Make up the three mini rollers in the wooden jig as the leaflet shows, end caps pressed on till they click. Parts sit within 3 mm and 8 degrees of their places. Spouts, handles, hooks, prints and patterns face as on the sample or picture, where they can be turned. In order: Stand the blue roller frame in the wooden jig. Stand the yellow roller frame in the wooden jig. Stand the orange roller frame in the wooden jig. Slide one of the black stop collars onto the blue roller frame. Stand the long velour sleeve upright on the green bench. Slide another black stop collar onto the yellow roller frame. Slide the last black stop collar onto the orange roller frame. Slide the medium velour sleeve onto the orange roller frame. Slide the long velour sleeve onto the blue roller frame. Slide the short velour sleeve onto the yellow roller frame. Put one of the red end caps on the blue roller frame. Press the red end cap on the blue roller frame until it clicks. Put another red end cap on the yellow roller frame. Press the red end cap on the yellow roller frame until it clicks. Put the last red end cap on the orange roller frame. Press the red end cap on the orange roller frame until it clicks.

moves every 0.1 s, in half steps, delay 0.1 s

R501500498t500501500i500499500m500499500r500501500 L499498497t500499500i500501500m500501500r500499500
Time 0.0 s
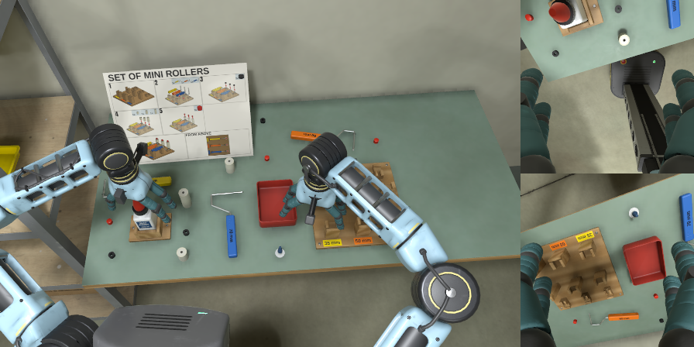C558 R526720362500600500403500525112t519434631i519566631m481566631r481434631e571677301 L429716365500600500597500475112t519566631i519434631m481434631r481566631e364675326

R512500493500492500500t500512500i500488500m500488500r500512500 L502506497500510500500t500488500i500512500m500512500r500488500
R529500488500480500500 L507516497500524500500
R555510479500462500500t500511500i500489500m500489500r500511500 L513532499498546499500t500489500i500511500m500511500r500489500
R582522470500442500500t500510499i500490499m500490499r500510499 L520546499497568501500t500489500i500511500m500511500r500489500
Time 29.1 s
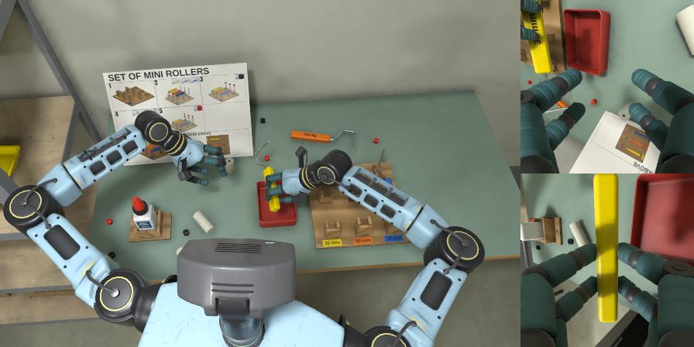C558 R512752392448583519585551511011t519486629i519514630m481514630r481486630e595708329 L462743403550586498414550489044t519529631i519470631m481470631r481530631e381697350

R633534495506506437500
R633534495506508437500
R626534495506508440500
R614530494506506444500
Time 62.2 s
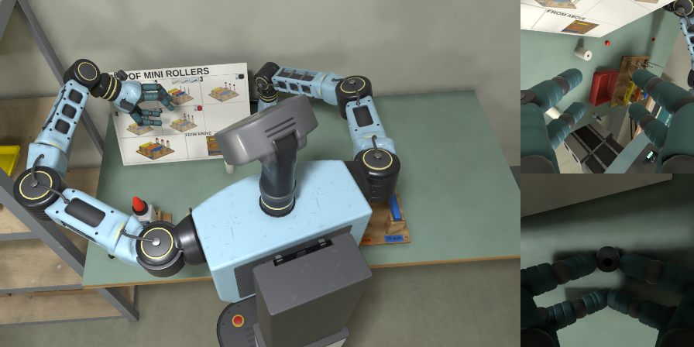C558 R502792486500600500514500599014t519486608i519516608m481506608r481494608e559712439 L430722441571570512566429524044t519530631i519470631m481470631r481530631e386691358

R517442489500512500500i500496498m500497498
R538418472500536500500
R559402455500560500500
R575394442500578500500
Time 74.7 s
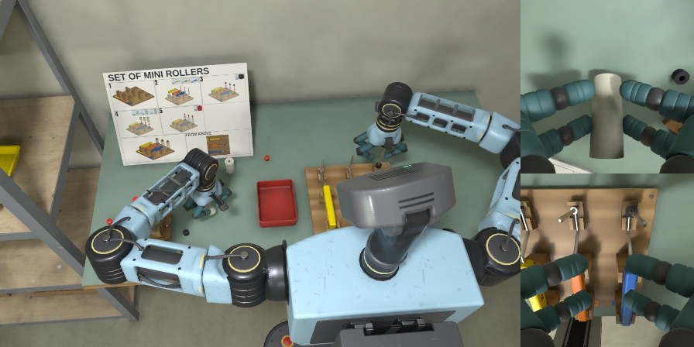C558 R577751423500600500600500507028t519478609i519522609m481522609r481478609e643696383 L458777398491599509424499435018t519517609i519483609m481481611r481519611e423706330

L506516538557502548500r500490494
L503518538557500545500m500511493e510524533
L505520532550500540500r500490493
L503522524538500530500
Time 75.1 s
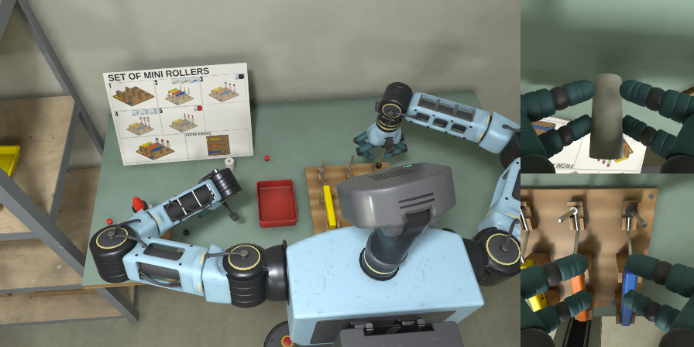C558 R577751423500600500600500507028t519478609i519522609m481522609r481478609e643696383 L458780405466586539424499435018t519517609i519483609m481481610r481519610e424710334

L503524514523500520500m500511493r500489493
L501524506512500511500m500512492r500489493
L502520501
Lr500488492
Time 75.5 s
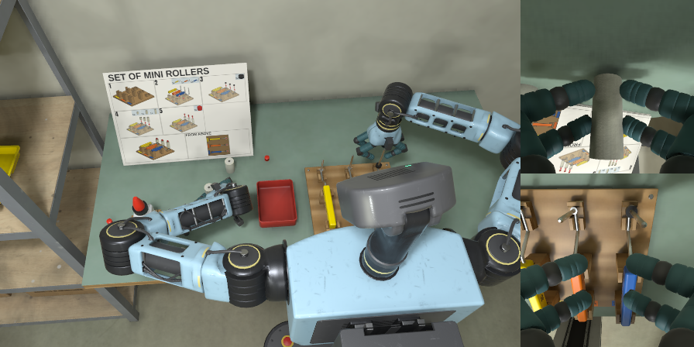C558 R577751423500600500600500507028t519478609i519522609m481522609r481478609e643696383 L458784408458575550424500435018t519517609i519483609m481481610r481519610e425713338

Lm500512492
Lm500513491
hold
Lr500487492
Lr500487491
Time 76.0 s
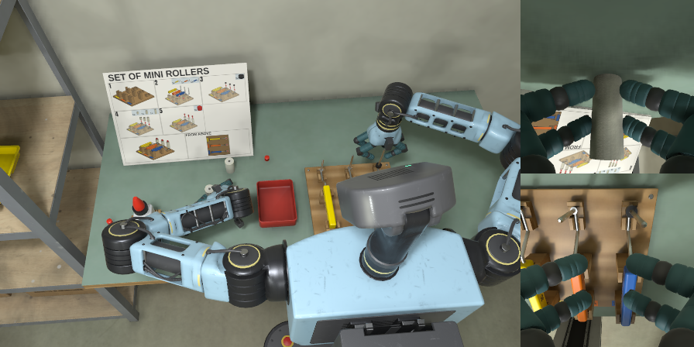C558 R577751423500600500600500507028t519478609i519522609m481522609r481478609e643696383 L458784408457575550424500435018t519517609i519483609m481481610r481519610e426713338

Lm500514491
Lm500514490
L498498499r500486491
hold
Lr500486490
Lm500515490r500485490
Lm500515489
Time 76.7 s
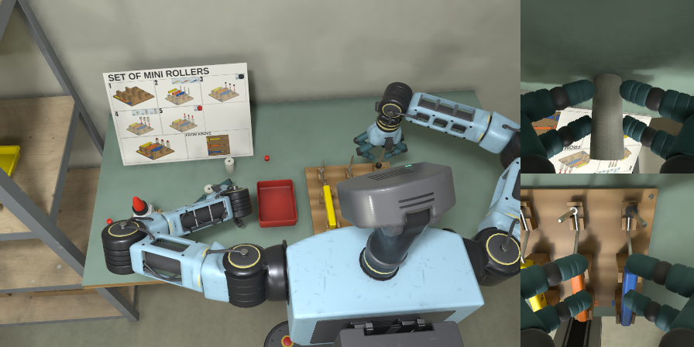C558 R577751423500600500600500507028t519478609i519522609m481522609r481478609e643696383 L458784408457575550424500435018t519517609i519483609m481481610r481519610e426713338

hold
R504500498 Lt500506500i500494500m500510491r500490491
R523500498 Lt500510502i500490502m500506494r500494494
R548502500 Lm500504495r500496495
R577504503 L501496498m500503497r500497497
R598506505 Lm500502498r500498498
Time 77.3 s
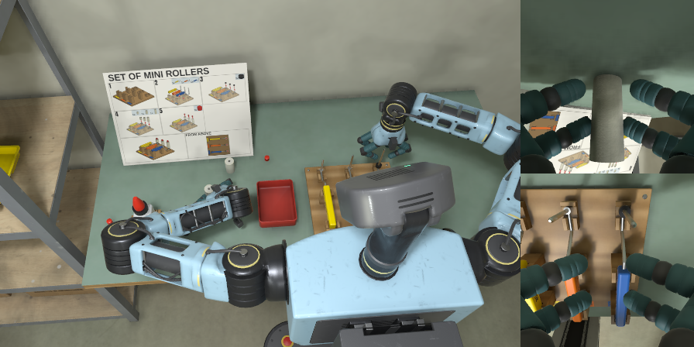C558 R583752423499600500600500507028t519478609i519522609m481522609r481478609e648697381 L458784408457575550424500435036t519526611i519474611m481481608r481520608e425713338

R596506504 Lm500501499r500499499
R577504503 L501496498m500500499r500500499
R548502500 L501496498m500499500r500501500
L501492498m500498501r500502501
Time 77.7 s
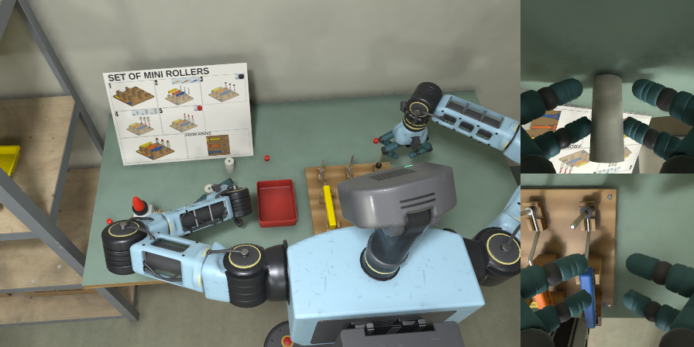C558 R596753424499600500600501507028t519478609i519522609m481522609r481478609e655698374 L458784408457575550424500435037t519527611i519473611m481479608r481521608e425713338

R508500498 L501478498m500497502r500503502
L499458497499502502500m500496502r500504502
L493434488486514503500m500495502r500504502
L484418477470530506500m500496502r500504502
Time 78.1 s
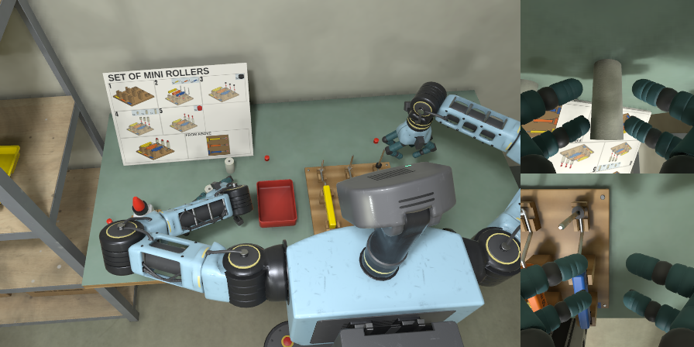C558 R598753424500600500600500507028t519478609i519522609m481522609r481478609e656698374 L458777408459577549421497438037t519527611i519473611m481475610r481525610e425711336

L475420465454548508500
L469436453447562508500
L464458445443570506500
L460478440443576503500
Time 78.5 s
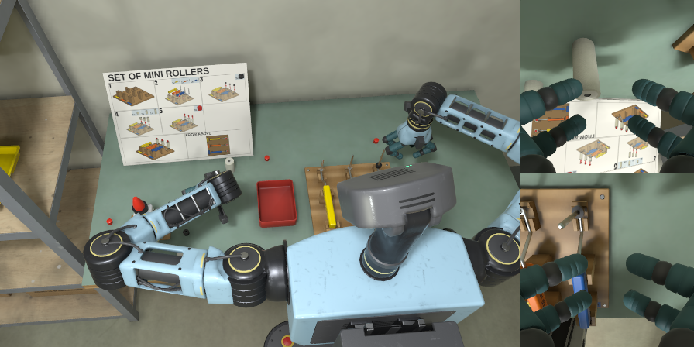C558 R597753424500600500600500507028t519478609i519522609m481522609r481478609e656698374 L454768401468586539408481466037t519527611i519473611m481473611r481527611e422704324

L461500443443578499500
L463518447446580495500
L469534453450582493500
L472546460454582489500
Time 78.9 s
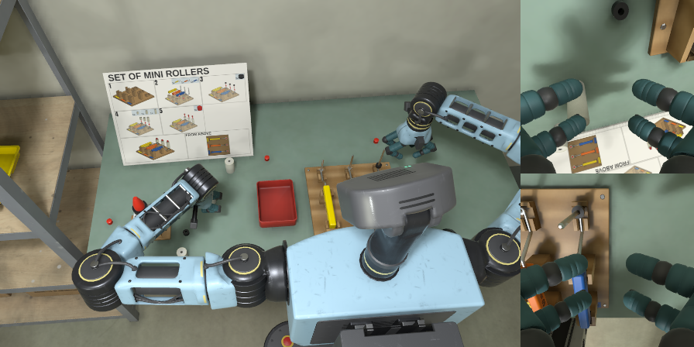C558 R597753424500600500600500507028t519478609i519522609m481522609r481478609e656698374 L448770392483596522403479515037t519527611i519473611m481473611r481527611e421701315

L475554465458580487500
L479556470465576484500
L484548477473562487500
L489536483482546488500
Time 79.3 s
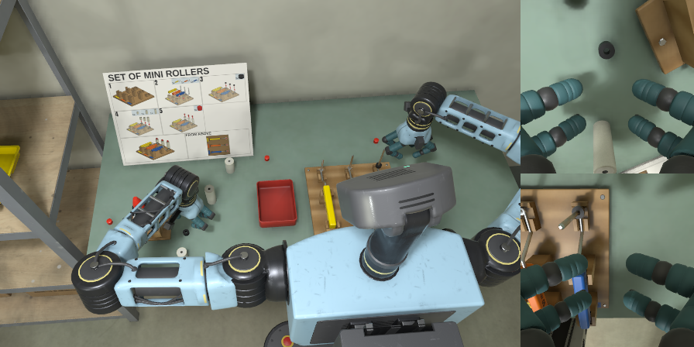C558 R597753424500600500600500507028t519478609i519522609m481522609r481478609e656698374 L444779387496600505418494557037t519527611i519473611m481473611r481527611e421701315

L495520489490528493500
L499510494495514497500
L499502497
hold
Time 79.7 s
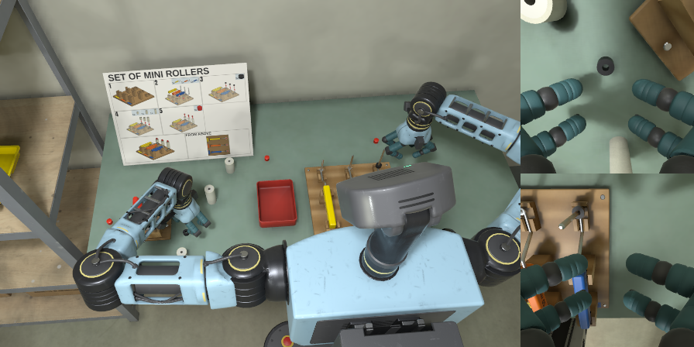C558 R597753424500600500600500507028t519478609i519522609m481522609r481478609e656698374 L444782386500600500425500566037t519527611i519473611m481473611r481527611e421702316

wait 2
L501514496t500497498i500503498m500503498r500497498
L502530494
L502544494t500497498i500503498
L502548494t500499500i500501500m500500499r500500499
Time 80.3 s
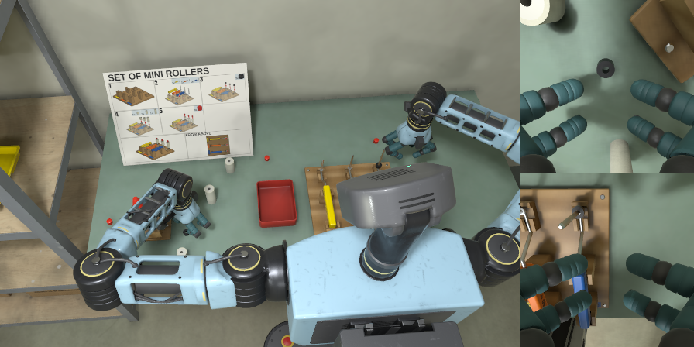C558 R597753424500600500600500507028t519478609i519522609m481522609r481478609e656698374 L444784385500600500425500566033t519524609i519475609m481475610r481525610e421703317

L501542496t500498499i500503499m500503499r500497499
L501532496t500498500i500502500m500502500r500498500
Lt500498499i500503499m500503499r500497499
Lt500500501i500501500m500501500r500499500
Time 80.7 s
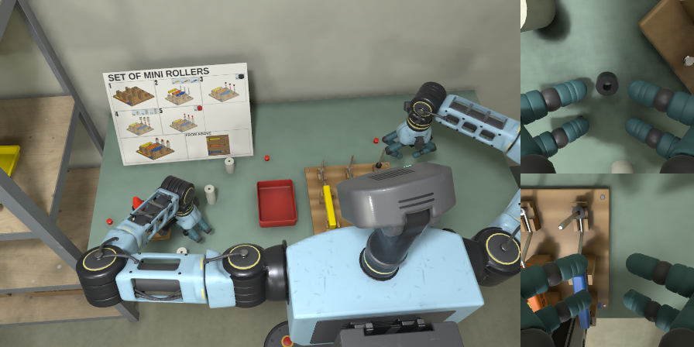C558 R597753424500600500600500507028t519478609i519522609m481522609r481478609e656698374 L443791385500600500425500566029t519522609i519478609m481477609r481523609e421704319

hold
L501500498
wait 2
Lt500500499
Lt500495500i500505500m500505500r500495500
hold
Lt500495500r500495500
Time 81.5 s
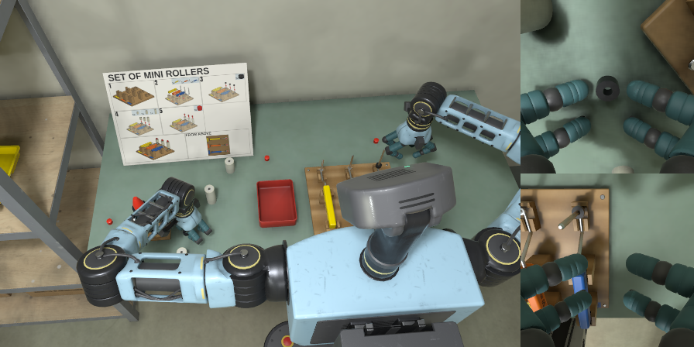C558 R597753424500600500600500507028t519478609i519522609m481522609r481478609e656698374 L443792385500600500425500566022t519519609i519481609m481481609r481519609e421704319

Lt500495500i500505500m500505500r500495500
Lt500495500i500505500m500505500r500495500
Lt500495500m500505500r500495500
Lt500501500i500499500m500505500r500495500
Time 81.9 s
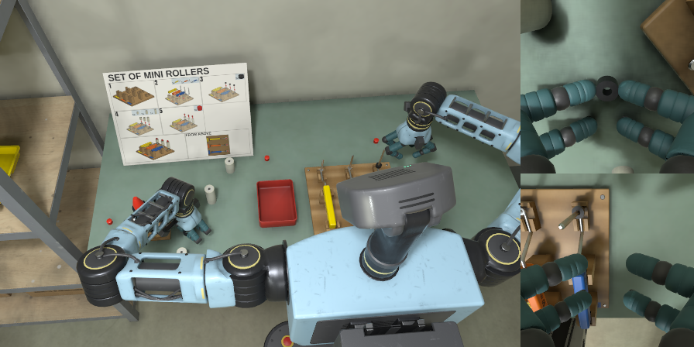C558 R597753424500600500600500507028t519478609i519522609m481522609r481478609e656698374 L443792385500600500425500566014t519514609i519485609m481486609r481514609e421704319

Lm500505500r500495500
Lm500505500r500495500
Lm500505500r500495500
Lm500505500r500495500
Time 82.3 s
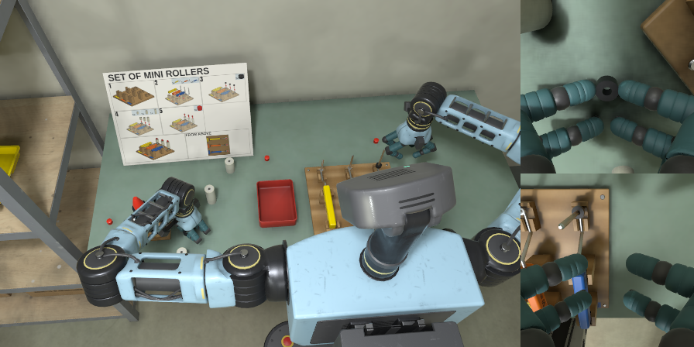C558 R597753424500600500600500507028t519478609i519522609m481522609r481478609e656698374 L443792385500600500425500566016t519516609i519484609m481491609r481509609e421704319

Lm500503500r500497500
Lt500498499i500503499m500501499r500499499
Lt500497498i500504498m500502497r500498497
L501496498
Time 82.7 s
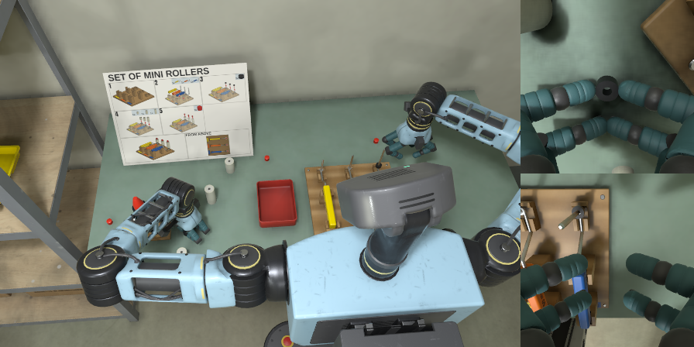C558 R597753424500600500600500507028t519478609i519522609m481522609r481478609e656698374 L443792385500600500425500566015t519515609i519484609m481493609r481507609e421704319

L503476499t500497499i500504498m500503498r500497498
L508454503500498500500
L530428513500488500500
L557412526500478500500
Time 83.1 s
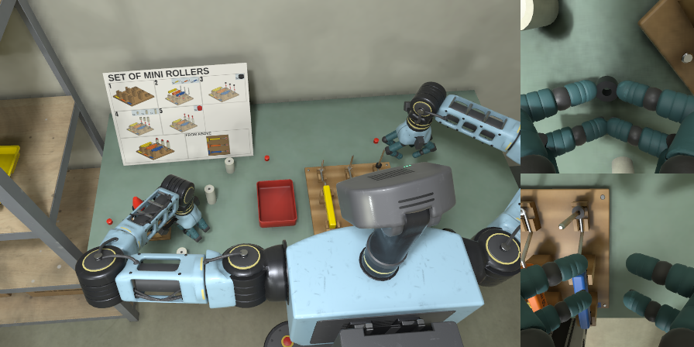C558 R597753424500600500600500507028t519478609i519522609m481522609r481478609e656698374 L445786386500600500424500565014t519514609i519485609m481494608r481506608e421703318

L583406541500470500500i500504498
L604406550500464500500
L616416557500460500500e513506597
L623428560500458500500e521504613
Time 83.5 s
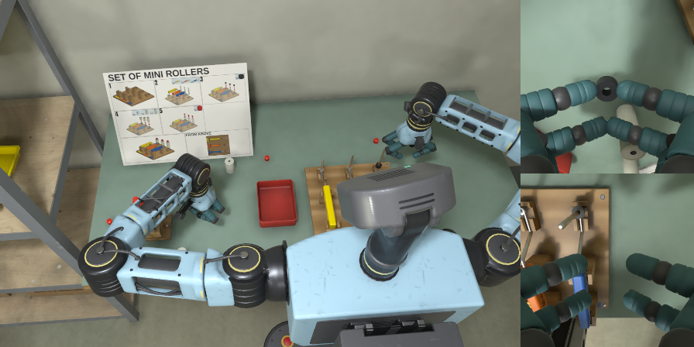C558 R597753424500600500600500507028t519478609i519522609m481522609r481478609e656698374 L460771393500600500413499550013t519514609i519485608m481494608r481506608e422704327

L631442563500458500500e535498629
L636456563500458500500
L638470567500458500500
L639480568501458498500
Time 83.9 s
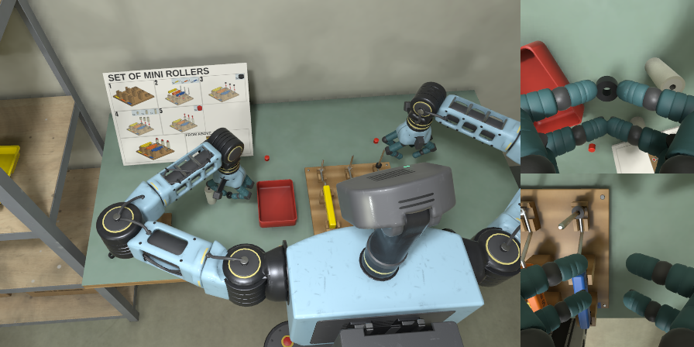C558 R597753424500600500600500507028t519478609i519522609m481522609r481478609e656698374 L481763404499600500404499528013t519514609i519485608m481494608r481506608e429704349

L641488567501460498500
L641492567501460498500
L641494567501460498500e609500608
Re499496502 L642496568501460498500
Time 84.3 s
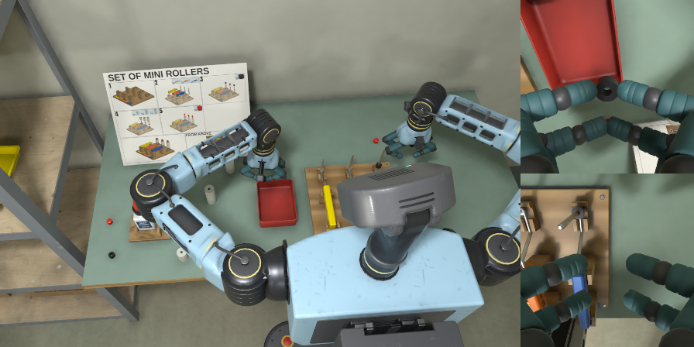C558 R598753424500600500600500507028t519478609i519522609m481522609r481478609e656698374 L503762415499600499400499506013t519514609i519485608m481494608r481506608e444705368

L642496568503460499500e626498586
Re499494502 L639496568504460498500
L633500564504460498500e634514558
L623498560504464498500e635510546
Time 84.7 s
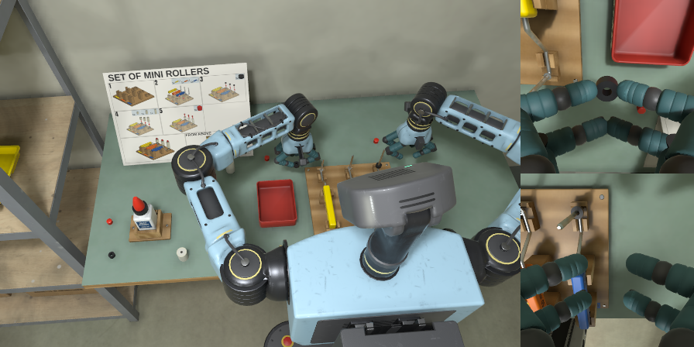C558 R598753424500600500600500507028t519478609i519522609m481522609r481478609e656698374 L529761428499600499402499480013t519514609i519485608m481494608r481506608e465704381

L599502546501470498500e613510529
L573502534503478499500
L542500520
hold
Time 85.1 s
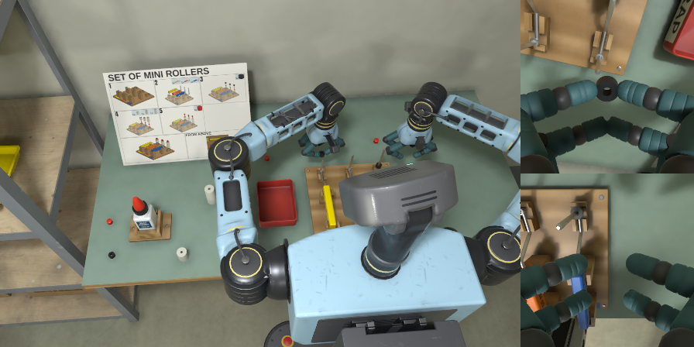C558 R598753424500600500600500507028t519478609i519522609m481522609r481478609e656698374 L540761433499600499405498469013t519514609i519485608m481494608r481506608e481705385

hold
hold
L498498499501500498500
hold
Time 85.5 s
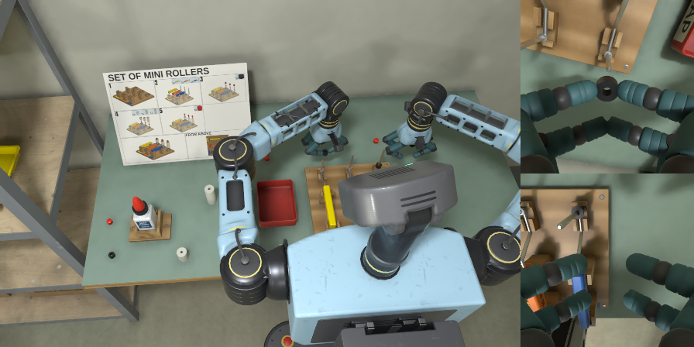C558 R598753424500600500600500507028t519478609i519522609m481522609r481478609e656698374 L541761434499600500405499469013t519514609i519485608m481494608r481506608e482705385

L497510498
L495528497501500498500
L495542497
L496542495
L497538498
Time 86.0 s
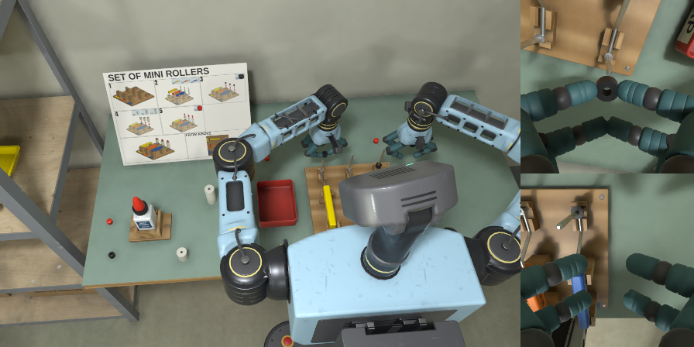C558 R598753424499600500600500507028t519478609i519522609m481522609r481478609e656698374 L541766434500600500405500469013t519514609i519485608m481494608r481506608e481708385

L498536496
L498544496
L499560497
L499568497
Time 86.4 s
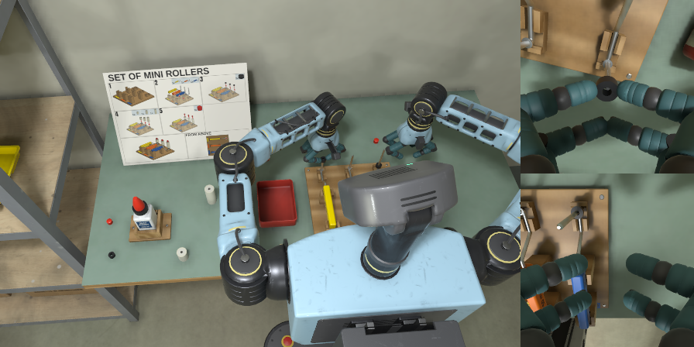C558 R598753424499600500600501507028t519478609i519522609m481522609r481478609e656698374 L541772434500600500405500469013t519514609i519485608m481494608r481506608e482711385

L498562499
L497544498
L497524498
hold
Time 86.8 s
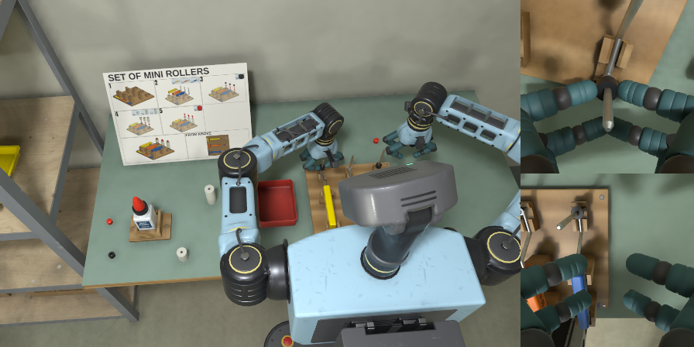C558 R598753424499600500600501507028t519478609i519522609m481522609r481478609e656698374 L541782434500600500405500469013t519514609i519485608m481494608r481506608e483715384

hold
hold
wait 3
L497498498
hold
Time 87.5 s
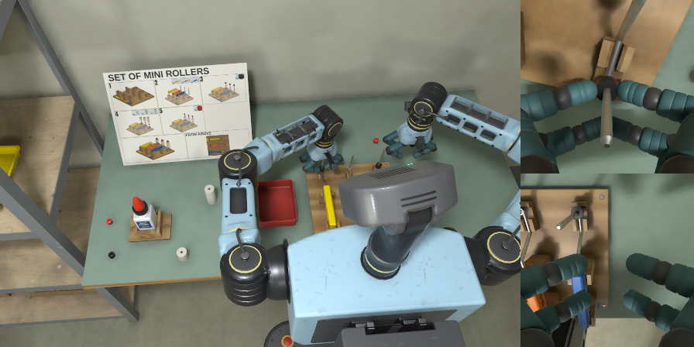C558 R598753424499600500600500507028t519478609i519522609m481522609r481478609e656698374 L540783434500600500405500469013t519514609i519485608m481494608r481506608e483716384

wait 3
Lt500499499i500502499m500501499r500499499
Lt500501500i500499500m500499500r500501500
Lt500503500i500497500m500497500r500503500
L498498496t500504500i500495500m500495500r500505500
Lt500509500i500491500m500486500r500514500
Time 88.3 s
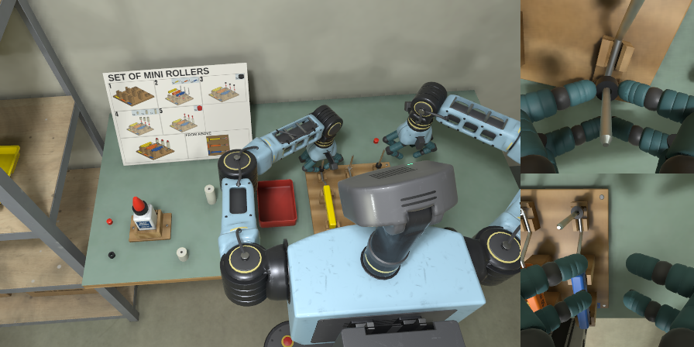C558 R598753424499600500600501507028t519478609i519522609m481522609r481478609e656698374 L540783434500600500405500469017t519516609i519483609m481492608r481508608e483715384

Lt500506500i500494500
Lt500503500i500498500
L498498499m500495500r500505500
L498484499e501490503
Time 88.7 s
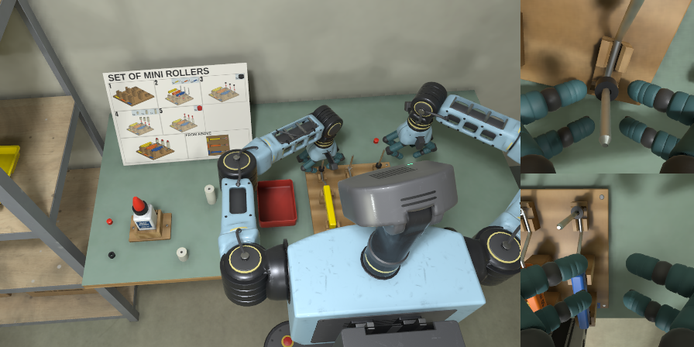C558 R598753424499600500600501507028t519478609i519522609m481522609r481478609e656698374 L540783434500600500405500469029t519523609i519477609m481480609r481520609e483715384

L498462499e497478505
L491430496e484464506
L478400493e469450503
L457380486498498499500
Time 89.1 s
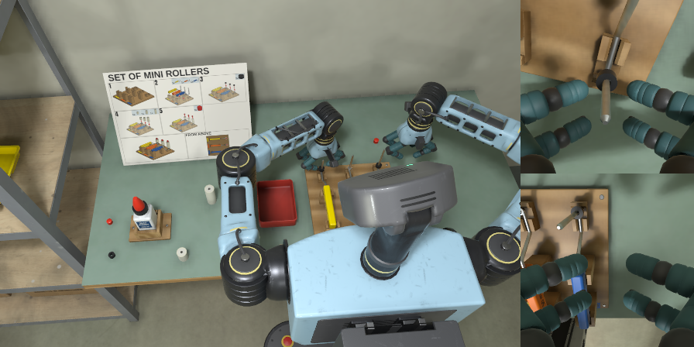C558 R598753424499600500600501507028t519478609i519522609m481522609r481478609e656698374 L540776434500600501405500468028t519522609i519478609m481478609r481522609e480710385

L431374478
L402390466498496499500
L381412452500494500500
L366436442499490502500
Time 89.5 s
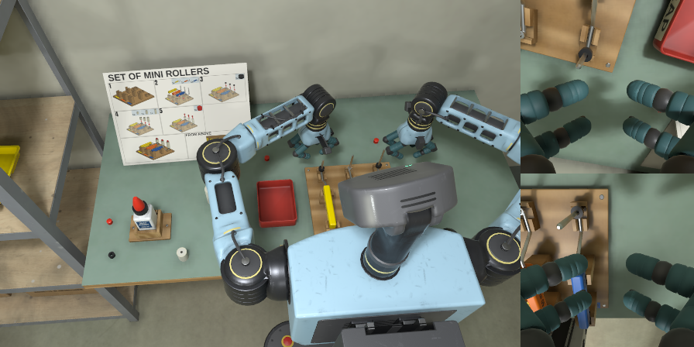C558 R598753424499600500600501507028t519478609i519522609m481522609r481478609e656698374 L529757431501600501406501467028t519522609i519478609m481478609r481522609e465703381

L357454434499488502500
L353466432497488501500e377488421
L351476428497486501500e383488406
L351480428497486501500
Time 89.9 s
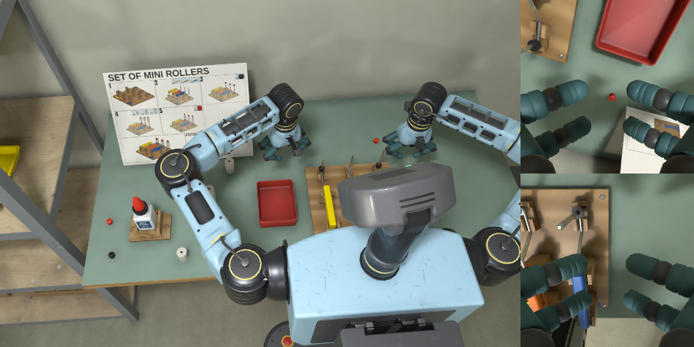C558 R598753424499600500600501507028t519478609i519522609m481522609r481478609e656698374 L503749419501600501408501461028t519522609i519478609m481478609r481522609e445701369

L352484426497486501500
L352486426497486501500
L352486426496486502500
L352488426498488503500
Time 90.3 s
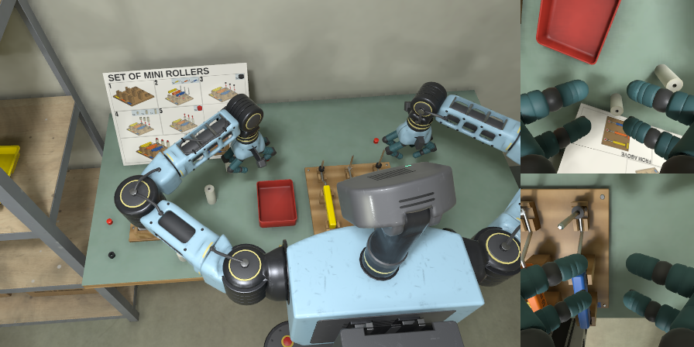C558 R597753424499600500600501507028t519478609i519522609m481522609r481478609e656698374 L479746408501600501412501453028t519522609i519478609m481478609r481522609e429700350

L352488426499488502500
L353488424499486502500
L353486424497486501500
L352486426497486501500
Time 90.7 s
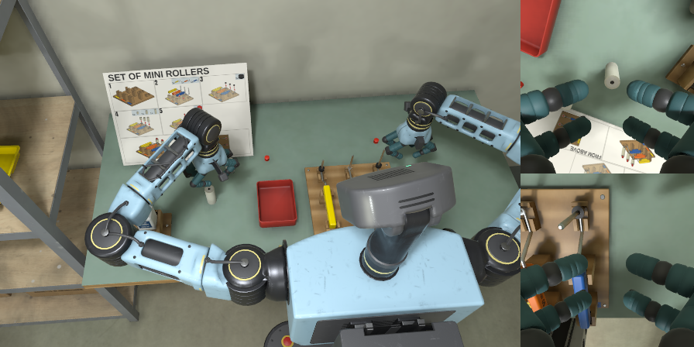C558 R597753424500600500600500507028t519478609i519522609m481522609r481478609e656698374 L456744397501600501415501447028t519522609i519478609m481478609r481522609e422700328

L352488426499486502500
L352488426499486502500
L352488426498486503500e505500410
L352486426498486503500e509504422
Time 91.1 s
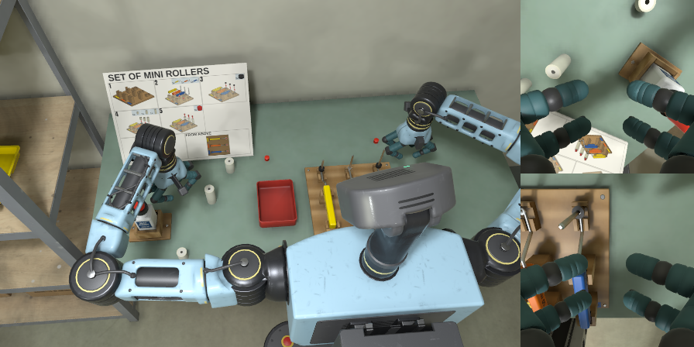C558 R597753424500600500600500507028t519478609i519522609m481522609r481478609e656698374 L435743387501600501419502442028t519522609i519478609m481478609r481522609e422699310

L352488426499486502500e510508435
L354498427499484502500
L356516428499480502500
L364544434498476503500
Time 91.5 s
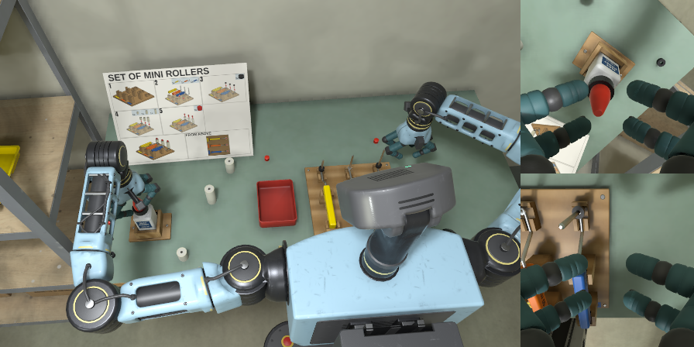C558 R597753424500600500600500507028t519478609i519522609m481522609r481478609e656698374 L408742374502600501425502434028t519522609i519478609m481478609r481522609e423700300

L377574443498470503500
L397606456498466503500
L418628468501464503500
L439640479501464503500
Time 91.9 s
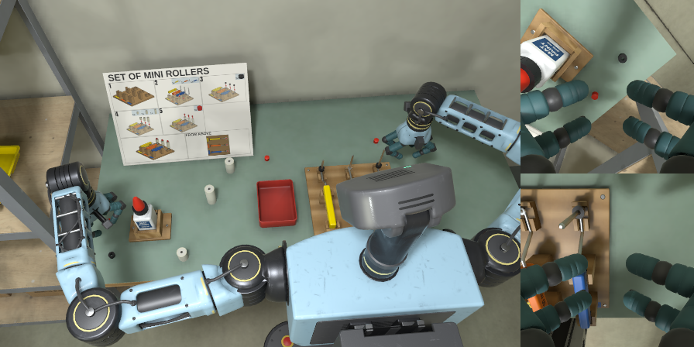C558 R597753424500600500600500507028t519478609i519522609m481522609r481478609e656698374 L391757367502600500437501422028t519522609i519478609m481478609r481522609e424700298

L459642490501464503500
L474626495499470504500
L485600497499476504500
L492566497501484503500
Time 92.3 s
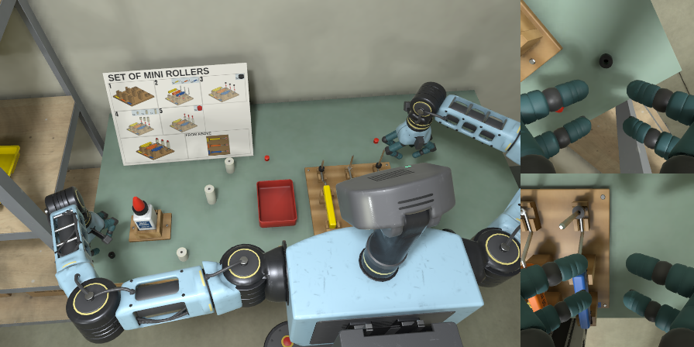C558 R597753424500600500600500507028t519478609i519522609m481522609r481478609e656698374 L385778366501600500452500412028t519522609i519478609m481478609r481522609e423700303

hold
hold
hold
hold
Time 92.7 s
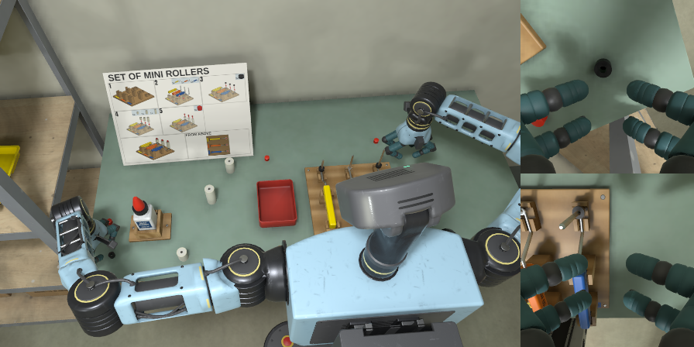C558 R597753424500600500600500507028t519478609i519522609m481522609r481478609e656698374 L384782366501600500455500411028t519522609i519478609m481478609r481522609e422701305

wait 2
L504498498
L506498499
hold
L504498501
